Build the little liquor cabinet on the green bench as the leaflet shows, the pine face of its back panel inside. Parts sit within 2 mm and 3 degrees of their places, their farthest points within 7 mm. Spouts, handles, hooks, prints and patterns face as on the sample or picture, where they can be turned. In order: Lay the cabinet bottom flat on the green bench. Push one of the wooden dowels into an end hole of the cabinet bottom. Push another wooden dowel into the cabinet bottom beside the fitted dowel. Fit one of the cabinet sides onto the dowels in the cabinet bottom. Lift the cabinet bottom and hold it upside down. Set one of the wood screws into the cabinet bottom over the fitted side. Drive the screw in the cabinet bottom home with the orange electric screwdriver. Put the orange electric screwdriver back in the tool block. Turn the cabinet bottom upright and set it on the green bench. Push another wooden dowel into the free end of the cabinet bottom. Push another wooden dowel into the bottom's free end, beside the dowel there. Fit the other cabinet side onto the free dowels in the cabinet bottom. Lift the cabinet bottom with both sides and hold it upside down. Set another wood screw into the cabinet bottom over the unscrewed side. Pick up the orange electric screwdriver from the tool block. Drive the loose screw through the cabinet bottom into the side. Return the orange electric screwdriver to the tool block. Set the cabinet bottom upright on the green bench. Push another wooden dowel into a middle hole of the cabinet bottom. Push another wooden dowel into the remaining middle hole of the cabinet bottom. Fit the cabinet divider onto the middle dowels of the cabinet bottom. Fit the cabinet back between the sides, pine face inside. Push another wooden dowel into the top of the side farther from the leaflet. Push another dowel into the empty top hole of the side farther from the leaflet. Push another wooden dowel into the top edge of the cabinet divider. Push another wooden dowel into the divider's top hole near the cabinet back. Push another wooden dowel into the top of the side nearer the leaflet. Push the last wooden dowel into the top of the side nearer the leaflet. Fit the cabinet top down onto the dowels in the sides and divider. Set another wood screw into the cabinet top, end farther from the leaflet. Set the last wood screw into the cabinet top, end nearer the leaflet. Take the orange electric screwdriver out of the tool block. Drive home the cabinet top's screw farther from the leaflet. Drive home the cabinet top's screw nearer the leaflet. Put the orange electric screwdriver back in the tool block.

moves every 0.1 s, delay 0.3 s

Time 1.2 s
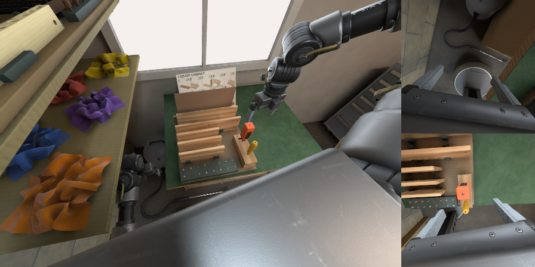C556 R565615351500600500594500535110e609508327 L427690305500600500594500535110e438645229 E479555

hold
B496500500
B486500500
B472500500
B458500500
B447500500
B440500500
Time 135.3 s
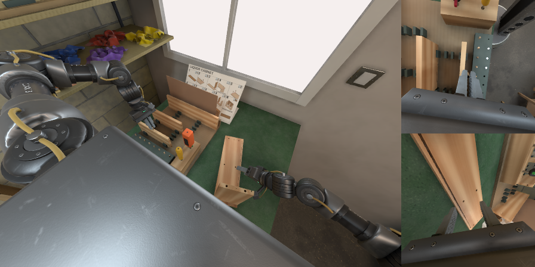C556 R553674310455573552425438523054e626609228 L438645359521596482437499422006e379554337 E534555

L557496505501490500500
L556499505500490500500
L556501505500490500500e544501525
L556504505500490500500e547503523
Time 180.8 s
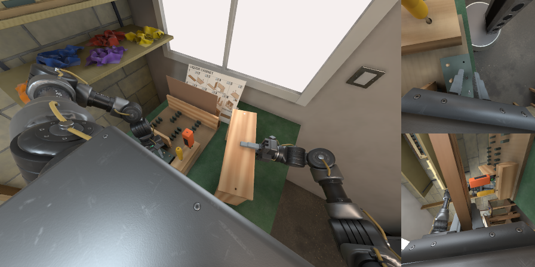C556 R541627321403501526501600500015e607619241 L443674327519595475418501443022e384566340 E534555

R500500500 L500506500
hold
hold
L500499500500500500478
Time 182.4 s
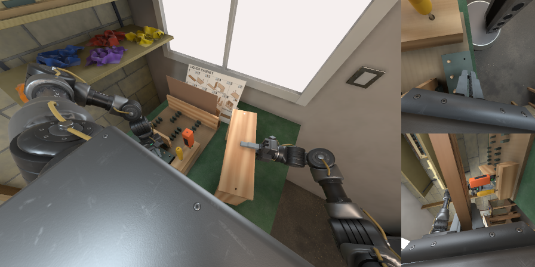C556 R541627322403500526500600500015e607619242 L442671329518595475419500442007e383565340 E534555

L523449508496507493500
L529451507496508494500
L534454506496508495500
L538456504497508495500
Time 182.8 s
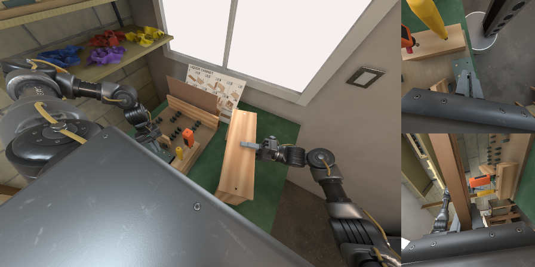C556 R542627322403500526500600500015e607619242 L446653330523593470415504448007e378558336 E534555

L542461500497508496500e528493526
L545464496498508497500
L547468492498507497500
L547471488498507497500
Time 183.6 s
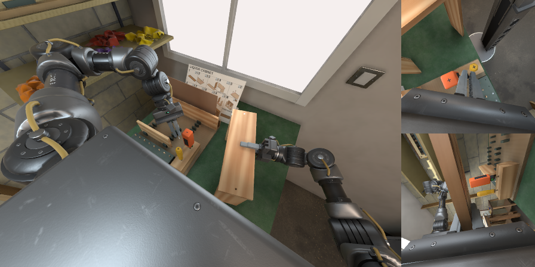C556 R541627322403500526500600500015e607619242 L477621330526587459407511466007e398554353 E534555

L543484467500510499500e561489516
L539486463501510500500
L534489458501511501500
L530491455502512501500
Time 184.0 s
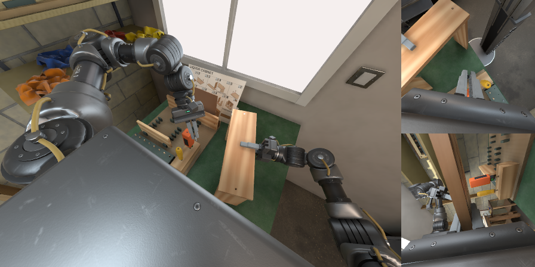C556 R541627321403500525500600500015e607619242 L496612320521587455403512478007e421551363 E534555

L526495452503512502500
L523499450504512503500
L523503450506513503500
L524506452507513504500
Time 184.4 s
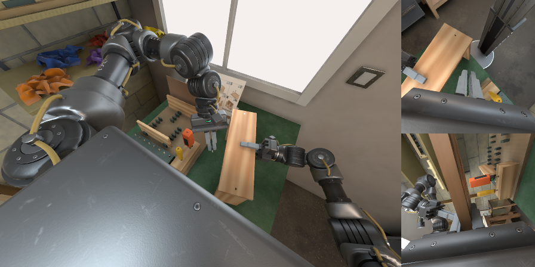C556 R541627322403500525500600500015e607619242 L511607304513588454401512494007e449547367 E534555

L526512459508511504500e579489467
L526516466508510504500e569483462
L521517478507508503500e550486467
L513514487505505502500e531494478
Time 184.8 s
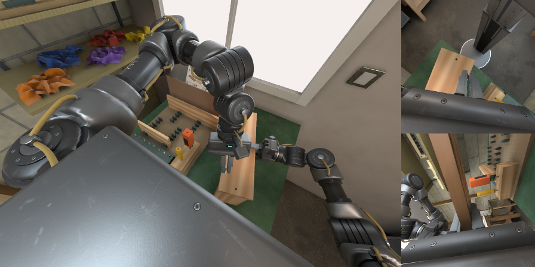C556 R541627322403500525500600500015e607619242 L521608284501592460401506513007e483543360 E534555

L506508495502502500500
hold
hold
hold
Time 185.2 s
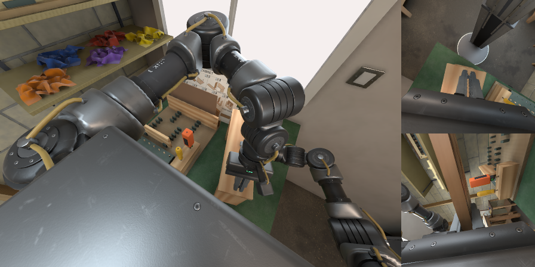C556 R541627322403500526500600500015e607620242 L529615274491595470403499525007e505539347 E534555

L500500499
L500502501
L499505505
L499507507
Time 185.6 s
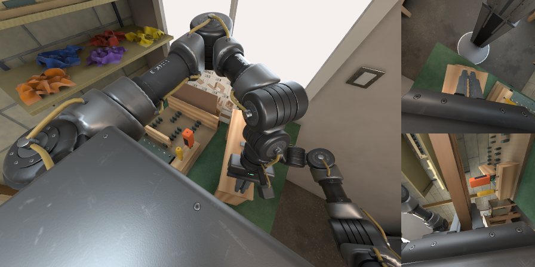C556 R542627322403500526500600500015e607619242 L530615273492595470403500525007e506539347 E534555

L499507504
L500506501
L500506500
L500505500
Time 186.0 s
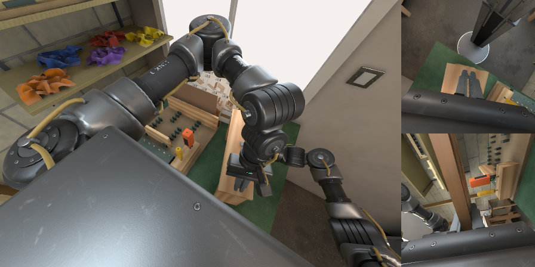C556 R541627322403500526500600500015e607619242 L530617275492595470403500525007e505540348 E534555

L499503500
hold
hold
hold
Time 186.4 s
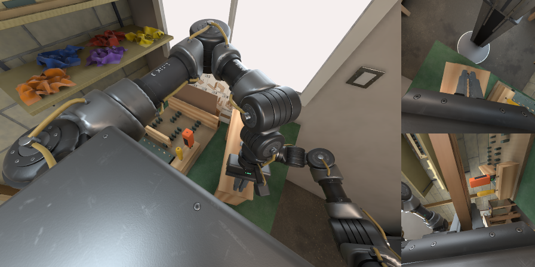C556 R541627322403500526500600500015e607619242 L530620275492595470403500525007e505542348 E534555

L500505500
L500509500
hold
L500502500
hold
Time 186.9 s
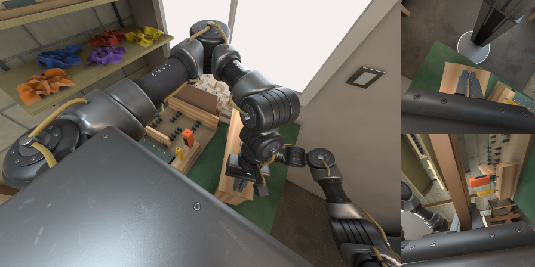C556 R541627322403500526500600500015e607619242 L530620275492595470403500525007e505543348 E534555

hold
hold
L499500499500500500514
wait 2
L500500500
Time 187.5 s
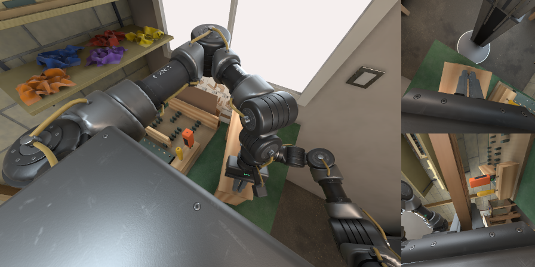C556 R541627322403500526500600500015e607619242 L530622275492595470403500525007e505545348 E534555

hold
L500493500
L500483500500500500540
L497479507500501500540
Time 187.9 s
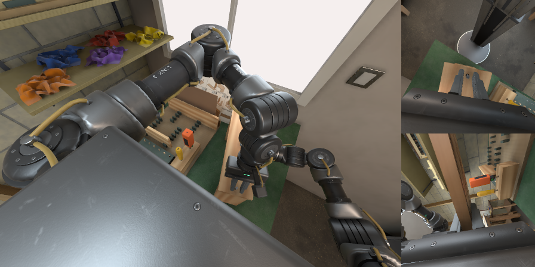C556 R541627322403500526500600500015e607619242 L530622275492595470403500525021e505545348 E534555

L492485517501503500532
L486493532502504500500
L480500544502505501500e465488519
L476503551502506501500e458481520
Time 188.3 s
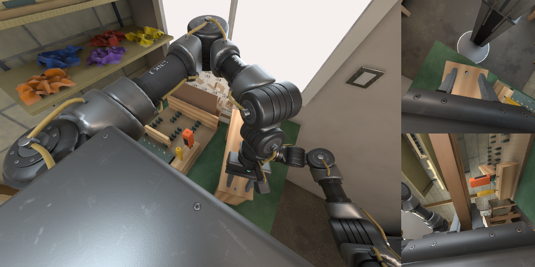C556 R541627322403500526500600500015e607619242 L529616277492595470403500526056e504540349 E534555

L475503552502507501500e457483518
L473503551501507501500e455492518
L470503550500507501500e454494515
L467503548500507501500e455487511
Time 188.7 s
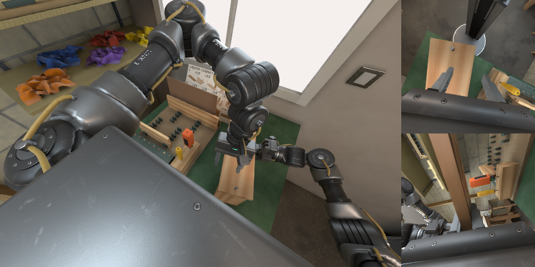C556 R541627321403500526500600500015e607620241 L521616295489596474406498533066e490535356 E534555

L464504545500506501500e455487508
L462505543499506501500
L460507541498507501500
L459510538497507501500e456503505
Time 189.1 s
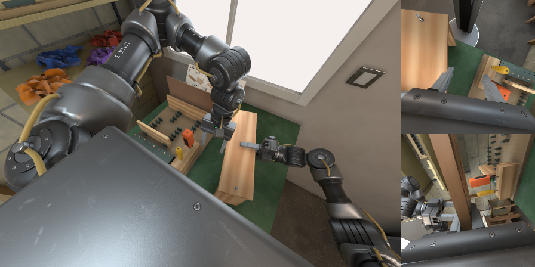C556 R541627321403500526500600500015e607620241 L509618315485596475409497542066e471531362 E534555

L460513533497506500500e462498501
L468513526498505500500e471498500
L478511518498504500500e482501500
L488507510e489504501
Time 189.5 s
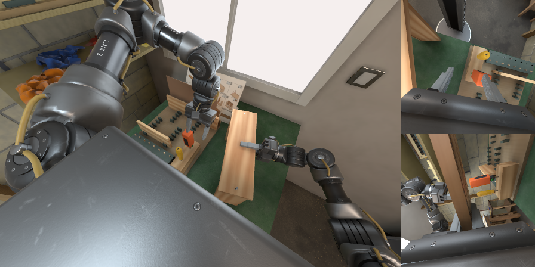C556 R541627321403500526500600500015e607620241 L492621332482594472414498550066e452530365 E534555

L495503504500501500500e496501500
Le499500500
hold
hold
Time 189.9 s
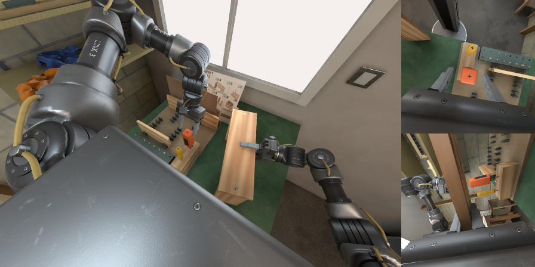C556 R541627321403500526500600500015e607620241 L484625338481594471416500554066e443531365 E534555

L497506500500500499500
L495513501500499497500
L495520500
L497524500
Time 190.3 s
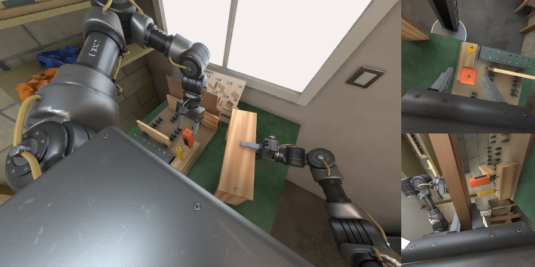C556 R541627322403500526500600500015e607620242 L484625338481594471416500554066e443530365 E534555

L500526500
L501526500
L501526500
L500525500
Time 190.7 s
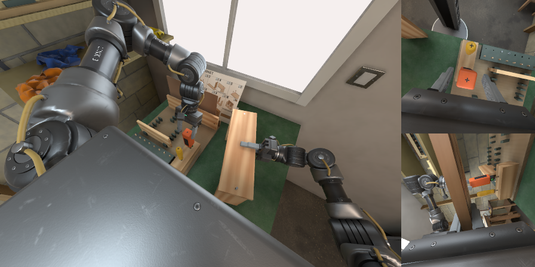C556 R542627322403500526500600500015e607619241 L482633338484594471416502554066e441536366 E534555

R499499500501500500500 L500522500
L500517500
L500509500
hold
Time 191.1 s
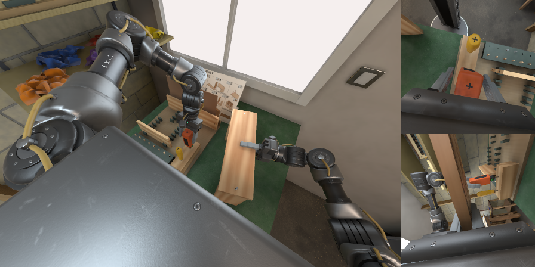C556 R541627322403500526500600500015e607620241 L482644339484594471416502554066e443544367 E534555

L500500499
L500500499500500500460
L500500500500500500460
L500500500500500500460
L500500500500500500460
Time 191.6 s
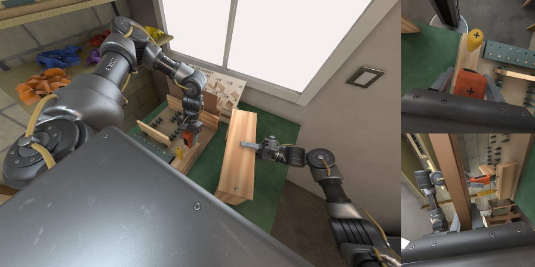C556 R541627322403500526500600500015e607620242 L482648339484594471416502554066e444547367 E534555

L500499499500500500460
L500499499500500500490
L499498499500500500490
L499492500500500500490e499490500
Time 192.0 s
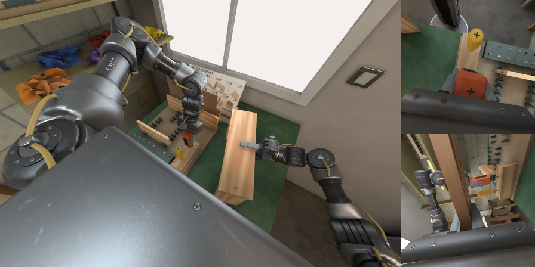C556 R541627322403500526500600500015e607620242 L483648339484594471416502554042e444547367 E534555

L499485500e498487499
L500478499e496485499
L500474499e495484498
L499469500e493479497
